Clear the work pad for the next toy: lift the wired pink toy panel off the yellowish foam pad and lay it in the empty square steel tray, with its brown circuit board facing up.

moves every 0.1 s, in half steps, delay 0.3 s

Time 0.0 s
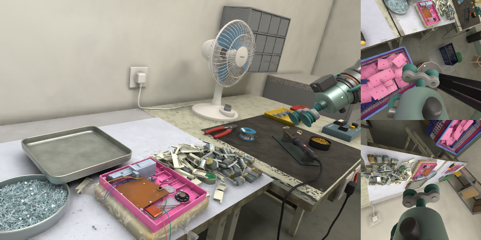C521 R564537364423562484497471404040e646440353 L482515238521582553596473505040e521432160

hold
R490500496502498499500
R472500490505496496500
R448502482512490493500
R424504472519482488500
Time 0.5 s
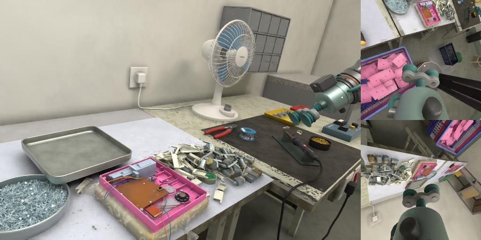C521 R564537364423562484497471404040e646440353 L482515238521582553596473505040e521432160

R411506467526476483500
R407508468529474480500e422504538
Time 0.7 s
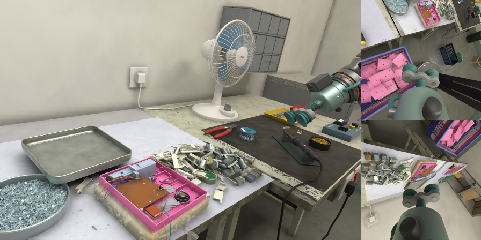C521 R560537362425564484498474404040e644440354 L482515238521582553596473505040e521432160

R407510468532472478500e414512539
R409512467534470478500e411526540
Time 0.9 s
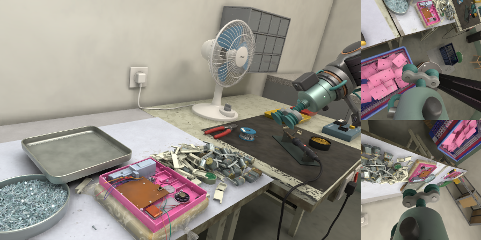C521 R551538359429569483505481402040e639441358 L482515238521582553596473505040e521432160

R409514467534468478500e408552545
R410516469537466479500e414602554
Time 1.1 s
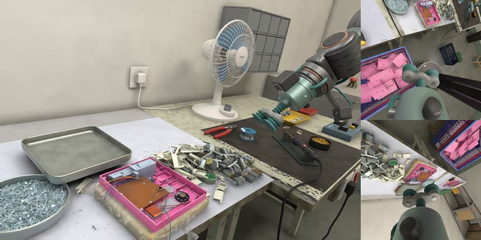C521 R541539355437576484514492401040e631441362 L482515238521582553596473505040e521432160

R424516477531472481500e434662555
R439514483526480485500
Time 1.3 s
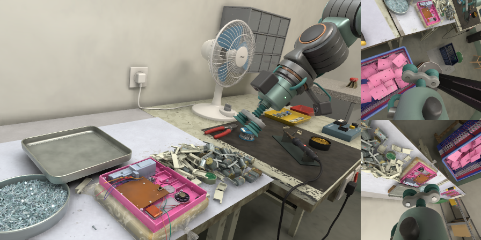C521 R531541352445583488526503403040e621444366 L482515238521582553596473505040e521432160

R446514485523482487500
R450516483521482487500
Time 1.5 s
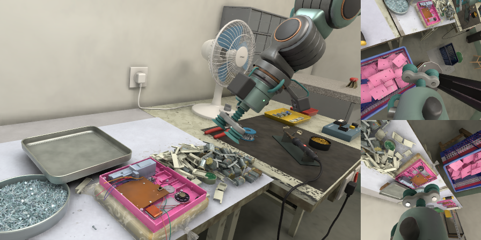C521 R522543348453588492538512408040e612454372 L482515237521582553596473505040e521432160

R447518480521482487500e399592485
R446524479521484487500e399544480
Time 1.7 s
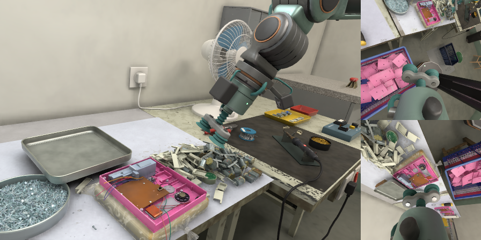C521 R516545347457590496545518413040e605474376 L482515238521582553596473505040e521432160

R444526479521482487500e403508479
R443532482519484488500e411494477
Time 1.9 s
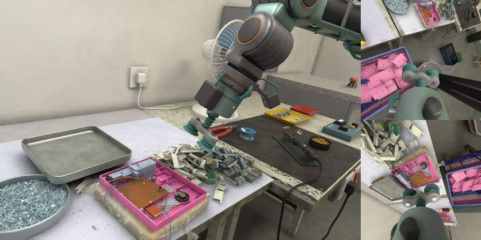C521 R511547345462592500552522418040e595490376 L482515238521582553596473505040e521432160

R444536484517484489500e415500472
R458534487514488492500e439502477
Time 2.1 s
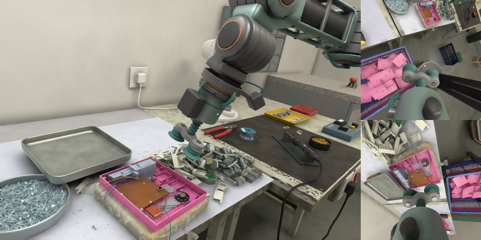C521 R505550342466594505559525423040e584495373 L481515238521582553596473505040e521432160

R473524491509494496500e464496486
R488512496504498499500
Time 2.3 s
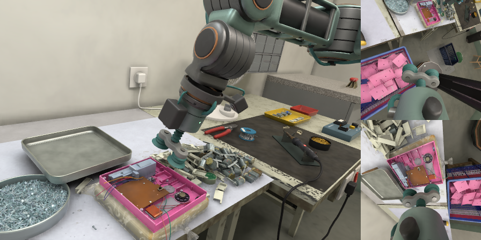C521 R498554340470595509565527429040e574494371 L482515238521582553596473505040e521432160

hold
hold
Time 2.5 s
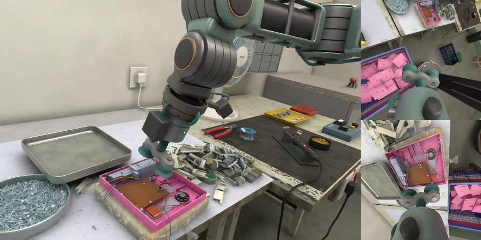C521 R494557339472595512568529433040e567495368 L481515238521582553596473505040e521432160

hold
R494514502498500494500e490496496
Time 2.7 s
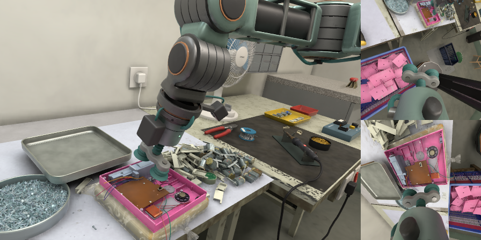C521 R493558339473595513569529433040e564494367 L482515238521582553596473505040e521432160

R489528504494500490500e482494492
R485536506491500482500e471496486
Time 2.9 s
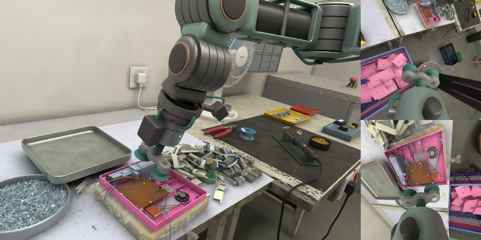C521 R493558339473595513569529433040e564494367 L482515238521582553596473505040e521432160

R487544510488498477500e462494481
R488546507488498475500e455498475
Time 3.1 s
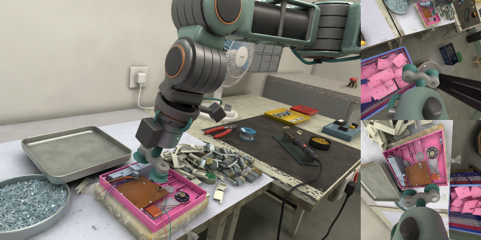C521 R492560339475596512570526433040e564494366 L482515238521582553596473505040e521432160

R491546504488500477500e457502472
R494540502491500482500e460498475
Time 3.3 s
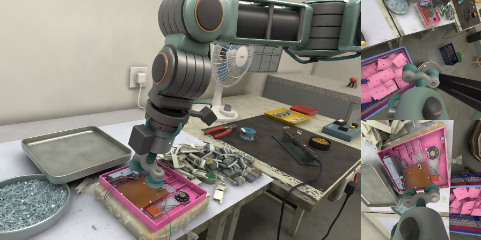C521 R491565340483598508571518432040e560494365 L482515238521582553596473505040e521432160

R498532501493500488500e471496481
R500524500e486496491
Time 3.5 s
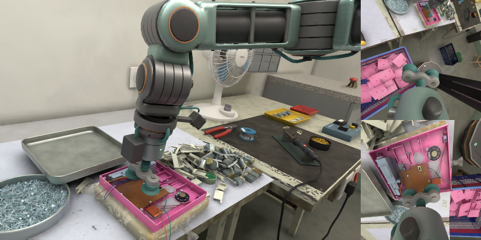C521 R490570341492600504573508432040e556493362 L482515238521582553596473505040e521432160

R502520499499500498500e491498495
R502514499e497500497
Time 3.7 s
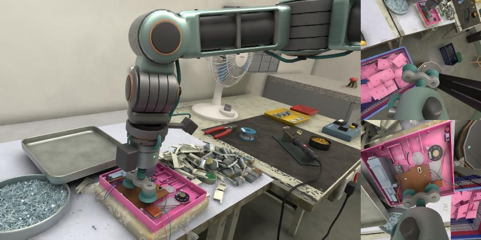C521 R489574341499600501573501432040e551493359 L482515238521582553596473505040e521432160

R500508500e497496499
hold
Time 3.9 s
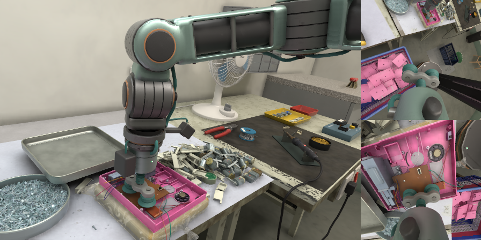C521 R489577341500600500573500432040e549493358 L482515238521582553596473505040e521432160

hold
hold
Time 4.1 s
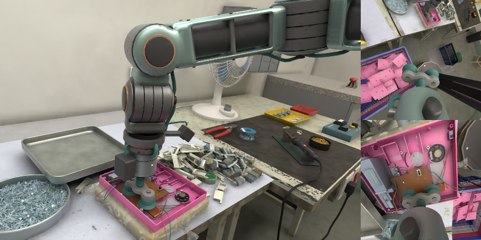C521 R489578341500600500573499432040e549493357 L482515238521582553596473505040e521432160

R500502500500500500460
hold
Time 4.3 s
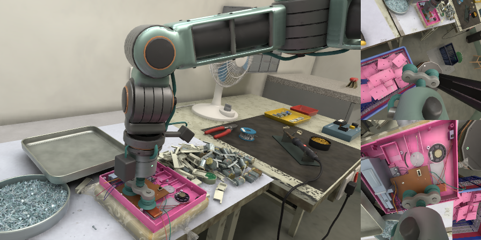C521 R489578341500600500573500432040e549492357 L482515238521582553596473505040e521432160

hold
hold
hold
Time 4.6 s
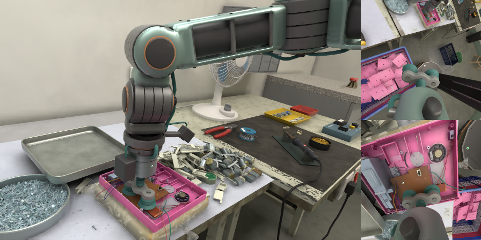C521 R489578341500600500573500432040e549492357 L482515238521582553596473505040e521432160

hold
hold
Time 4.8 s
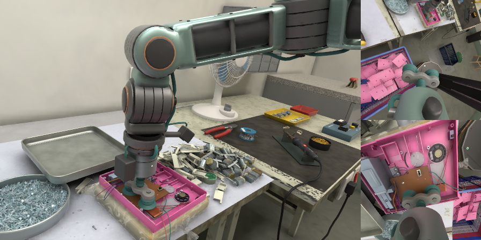C521 R489578341500600500573500432000e549492357 L482515238521582553596473505040e521432160

hold
R500492500
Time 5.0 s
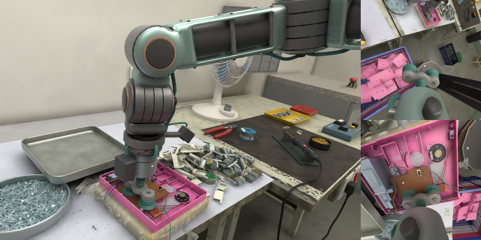C521 R489578341500600500573500432000e549492357 L482515237521582553596473505040e521432160

R500480500
R500464500e499468503
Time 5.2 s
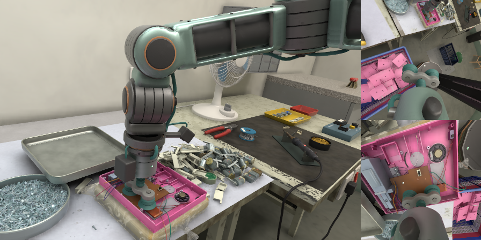C521 R489578341500600500573500432000e549492357 L482515237521582553596473505040e521432160

R500452500e499454503
R497446503e496454501
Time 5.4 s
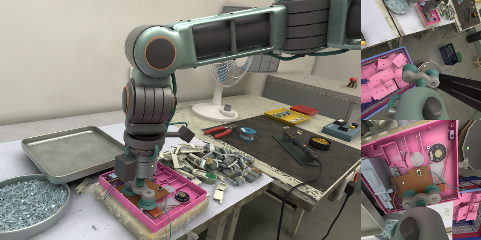C521 R489578341500600500573500432000e549492358 L482515238521582553596473505040e521432160

R495448509e498462501
R490460513e495470498
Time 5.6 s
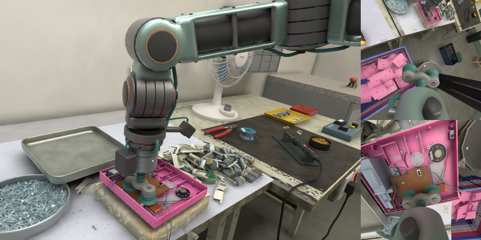C521 R489575341500600500573500432000e549489358 L482515238521582553596473505040e521432160

R489476511e491478495
R491488506
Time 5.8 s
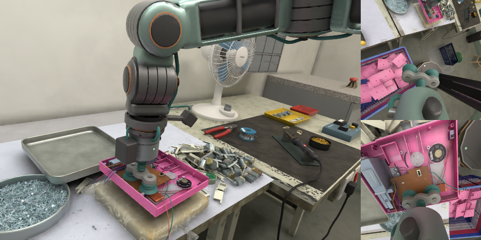C521 R489569342500600500573500432000e549484358 L482515238521582553596473504040e521432160

R496496501
hold
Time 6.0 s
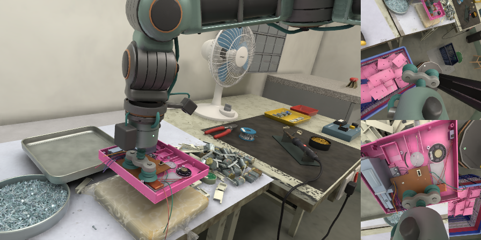C521 R488564343500600500573500432000e549481358 L482515237521582553596473505040e521432160

hold
hold
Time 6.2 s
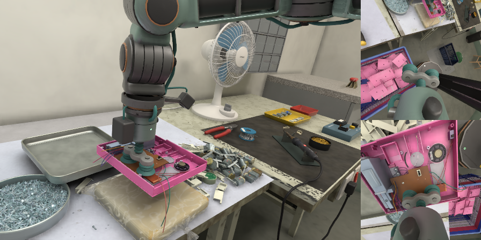C521 R487563344500600500573500432000e548479358 L482514238521582553596473504040e521431160

hold
hold
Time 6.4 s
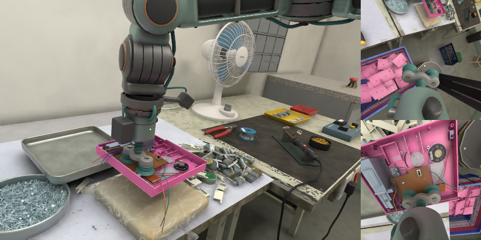C521 R487563344500600500573500432000e548479358 L482515238521582553596473505040e521432160

R489496511499490498500
R479492523499478498500e480480482
R468488534500464500500e472462474
R464488538502452499500
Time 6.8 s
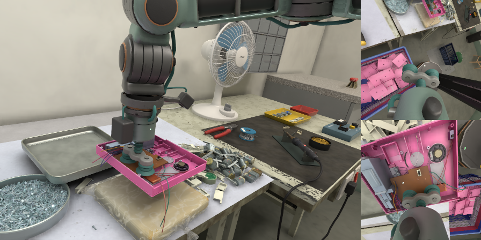C521 R487563344500600500573500432000e548479358 L482515238521582553596473505040e521432160

R462488539502446499500
R465492536502444499500
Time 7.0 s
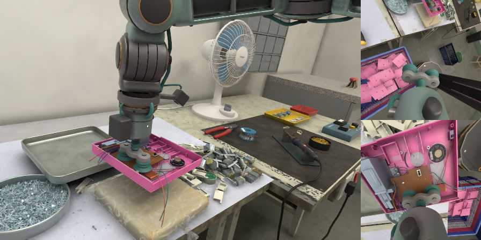C521 R485562346501600500579499438000e546477356 L482515238521582553596473505040e521432160

R468494534502444499500
R470496532502444499500
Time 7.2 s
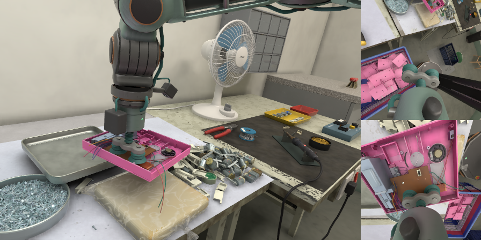C521 R481561350501600500588499453000e543474353 L482515238521582553596473505040e521432160

R471496531502444499500
R471498529502446499500
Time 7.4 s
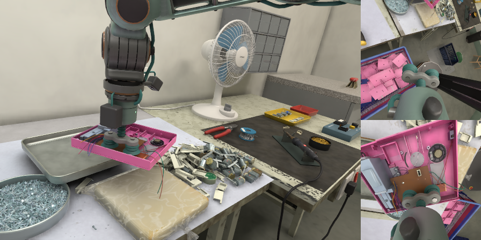C521 R476560354501600500596499473000e539473349 L482515237521582553596473505040e521432160

R470500532502446499500
R468502534502444499500
